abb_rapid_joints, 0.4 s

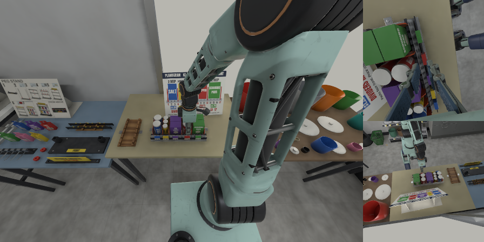R joints 2 15 15 130 -8 36 111, 380 68 917, 1 -1 -100, -100 3 -1, 20. Torso joints 347. Base. Camera -5 130 1477, 62 -4 -78, -7 -100 0
MoveAbsJ [2.0,14.9,15.0,130.0,-8.2,35.5,111.1], vmax, fine, tool0;
g_MoveTo 19.8;
Set_torso [347.2];
Set_base [0.0,0.0,0.0];

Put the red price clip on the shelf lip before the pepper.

MoveAbsJ [6.8,10.6,20.7,125.5,-6.2,44.8,78.6], vmax, fine, tool0;
g_MoveTo 76.1;
Set_base [0.1,0.1,0.0];
